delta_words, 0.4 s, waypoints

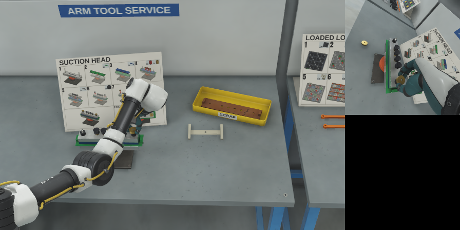R -206 1226 1171, -1 100 0, -84 -1 55, 20, tips 15 28 124, 24 63 126, 6 63 125, -10 40 64, -21 39 58. Base. Camera 1379, -3 70 71, 100 5 0

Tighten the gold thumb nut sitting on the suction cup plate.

R right 1 up 1 cw 13 close 17t504528490i497483494m499484493r500500496l501500496 B500501500
